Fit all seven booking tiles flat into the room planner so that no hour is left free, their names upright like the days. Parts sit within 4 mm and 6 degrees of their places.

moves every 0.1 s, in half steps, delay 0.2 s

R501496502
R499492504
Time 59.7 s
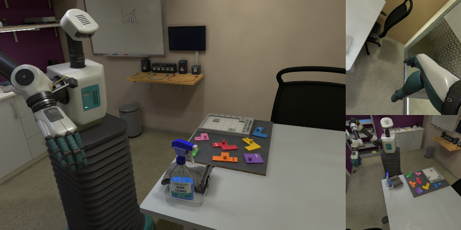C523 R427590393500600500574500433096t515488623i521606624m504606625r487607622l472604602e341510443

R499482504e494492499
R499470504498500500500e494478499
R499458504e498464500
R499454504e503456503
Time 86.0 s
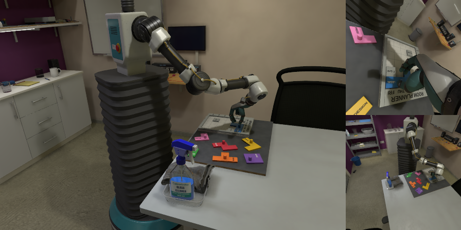C523 R581650563499600501434498575024t515527624i524566625m506567625r490540565l479540559e525584536

R422496455500462500500
R420498454500462500500
R422498455500464500500
R422498457500464502500
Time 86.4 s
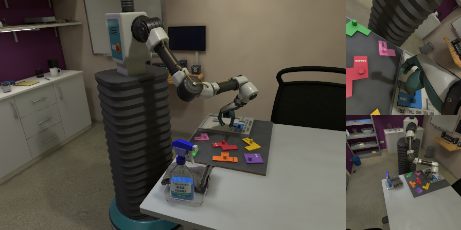C523 R564650553500600501416499554025t515527624i524566625m506567625r490540566l479539560e514586521

R424498457500464502500
R422498455500464500500
R424498455500464500500
R424498455500464500500
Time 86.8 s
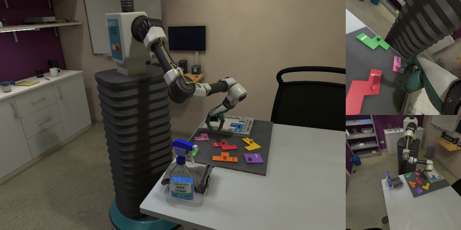C523 R547650544500600501404499529025t515527624i524566625m506567625r490540566l479539560e505582508

R424498457498464500500
R424496457498464500500
R424498457500464502500
R424500457500464502500
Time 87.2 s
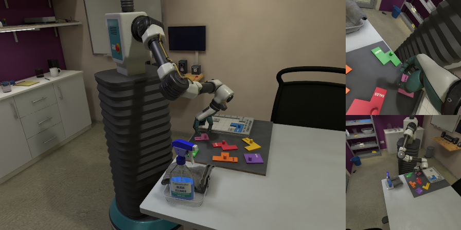C523 R530650534500600500400500502025t515527624i524566625m506567625r490540566l479539560e497574495

R429506461498466500500
R440514467498470500500
R455518475500478500500
R475516486500488500500
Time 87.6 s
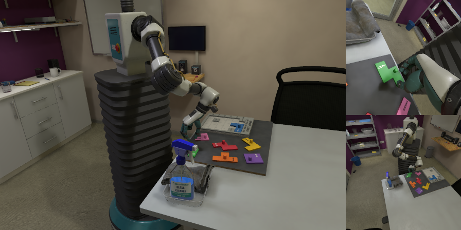C523 R515651524501600500403501476025t515527624i524566625m506567625r490540566l479539560e490565486

R489512495500494502500
hold
hold
R500498502498500500500
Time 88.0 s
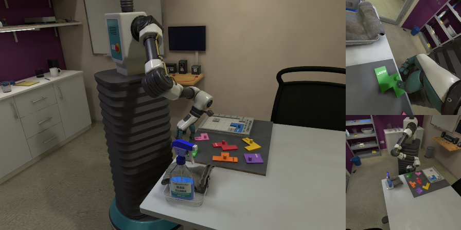C523 R509655521500600500405500467025t515527624i524566625m506567625r490540566l479539560e482568487

R500498502
hold
R501502502
R504512501
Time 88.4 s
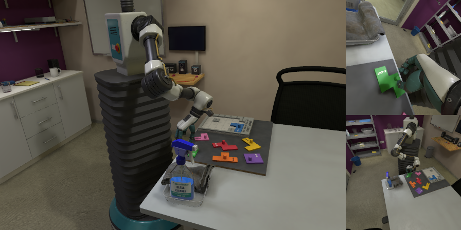C523 R509655521500600500406500467025t515527624i524566625m506567625r490540566l479539560e481569487

R504518501t500503500m500499500
R503522503t501507499i500498500m500497499r500500499l500501498
R500520502t500505500i500496500m500495500r500500501l500501500
R499512504t500504500
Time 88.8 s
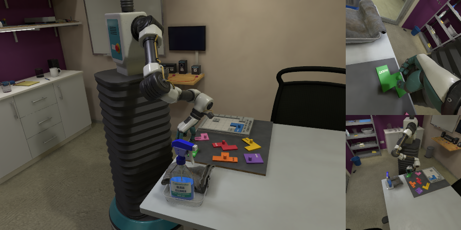C523 R510658521500600500406500467023t515528624i524566625m506567625r490540566l479539560e479572490

R499504504i500496500m500496500r500500501
Rt500503500i500496500m500495500
Rt500503500i500496500m500495500l501499500
R501498502t500504500i500496500m500496500
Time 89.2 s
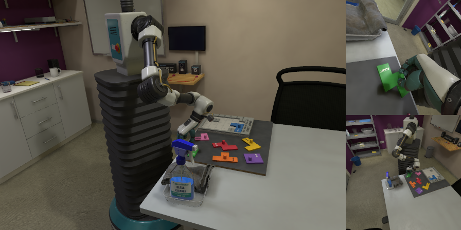C523 R510661521500600500405500467013t515533624i524562625m506561625r490540566l478540560e476576493

Rt500499500i500495500m500495500
Rt500501500i500499500m500499500
Rt500506498i499498499m500498499r500500498l500501499
Rt501512496i499498498m500498498r500500497l500500497
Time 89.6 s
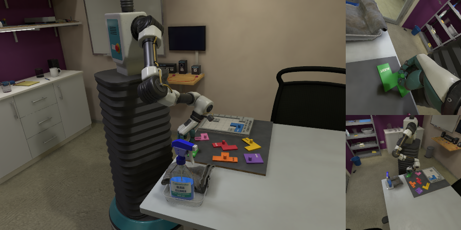C523 R510661521500600500405500467008t515534625i524558626m506557626r490540566l479539560e476577493

Rm500497498
R500498502t501511497i499495499m500495498r500500497l501500497
Rt501509498i499494499r500500497
R501498502r500500497l501501498
Rt501509497r500500497l500500498
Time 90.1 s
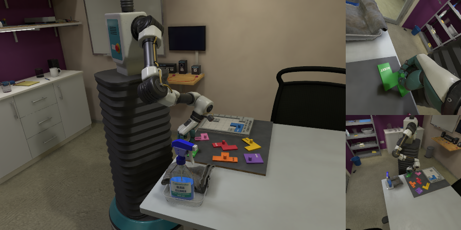C523 R510661521500600500405500467007t515536624i524559625m506557625r490540563l479539557e476577493

hold
Rr500500497l500500498
hold
R501496502
R501482502r500501498l500501499
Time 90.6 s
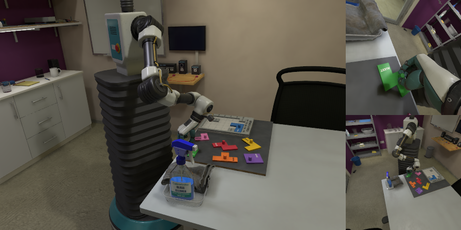C523 R510661521500600500405500467006t515536624i524558626m506557625r490540559l479539554e476577493

R503466505
R511450513500508500500
R521442523500516500500r499501499l500501499
R533452534500524500500
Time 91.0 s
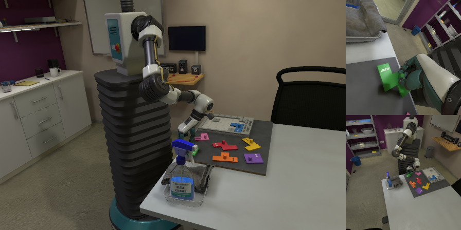C523 R510657521500600500406500467006t515536624i524558626m506557625r491541557l479540552e479573490

R543468543501530502500
R547484546501534502500r500502499
R547492544500536500500
R545496544500538500500
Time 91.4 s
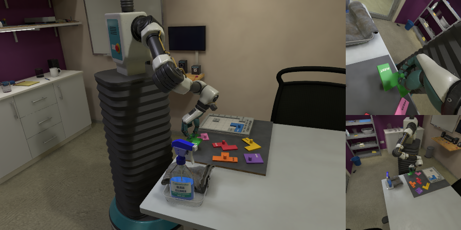C523 R517648527500600500401500483006t515536624i524558626m506557625r490541556l478541551e493562486

R545498544500538500500
R545498545500536500500
R545498545500536500500
R545498544500536500500
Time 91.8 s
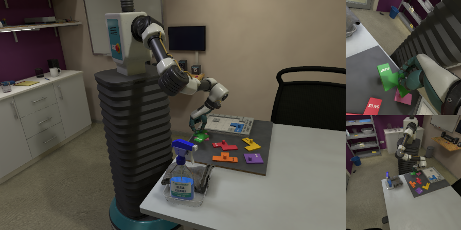C523 R527647536499600500401500511006t515536624i524558626m506557625r490543556l478541551e498568491

R545498544500536500500
R545496544500536500500
R545496544500536500500
R545498544500538500500
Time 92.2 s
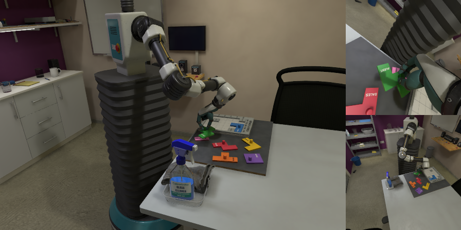C523 R537648546499600500407499538006t515536624i524558626m506557625r490543556l478541551e500575497

R545498544500536500500
R545496544498536500500
R543496543498536500500
R543498543500536500500
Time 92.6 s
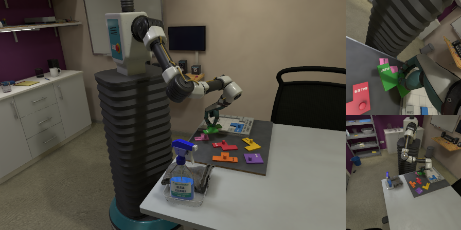C523 R547648555498600500421499562006t515536624i524558626m506557625r490543556l478541551e504580504

R545498544500536500500
R545496544498538500500
R545498544498538500500
R545502544500536498500
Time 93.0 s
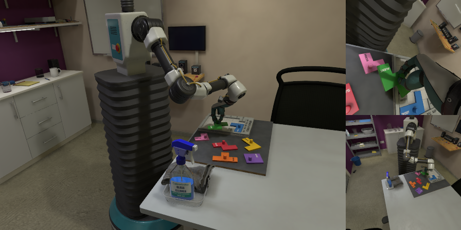C523 R557648564497600500441499581006t515536624i524558626m506557625r490543556l478541551e506584511

R543510543500532498500
R533520534498524500500
R523526526498516500500
R511522513500508498500
